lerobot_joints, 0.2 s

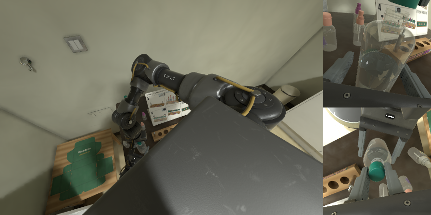R joints 80 8 -126 111 -58 -22 -135, 360 -102 170, 0 0 -100, 57 82 0, 27. L joints 12 10 -78 63 13 16 -159, 366 -107 63, 46 -86 -22, -88 -47 0, 83. Torso joints 928. Base. Head -44 54. Camera 103 -50 864, 42 -41 -81, -70 -72 0
{"right_j1.pos": 79.6, "right_j2.pos": 7.8, "right_j3.pos": -125.9, "right_j4.pos": 110.6, "right_j5.pos": -57.9, "right_j6.pos": -22.2, "right_j7.pos": -135.3, "right_grip.pos": 25, "left_j1.pos": 12.4, "left_j2.pos": 9.5, "left_j3.pos": -78.3, "left_j4.pos": 63.4, "left_j5.pos": 12.7, "left_j6.pos": 16.2, "left_j7.pos": -158.6, "left_grip.pos": 76, "t1.pos": 927.8, "forward.pos": 0.0, "left.pos": 0.0, "turn_left.pos": 0.0, "pan.pos": -44.1, "tilt.pos": 54.4}

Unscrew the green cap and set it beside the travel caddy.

{"right_j1.pos": 80.4, "right_j2.pos": 9.1, "right_j3.pos": -123.1, "right_j4.pos": 113.9, "right_j5.pos": -61.5, "right_j6.pos": -22.1, "right_j7.pos": -115.8, "right_grip.pos": 16, "left_j1.pos": 12.3, "left_j2.pos": 9.6, "left_j3.pos": -78.3, "left_j4.pos": 63.8, "left_j5.pos": 12.7, "left_j6.pos": 15.9, "left_j7.pos": -158.6, "left_grip.pos": 76, "t1.pos": 927.8, "forward.pos": -0.1, "left.pos": 0.0, "turn_left.pos": 0.0, "pan.pos": -44.0, "tilt.pos": 54.4}
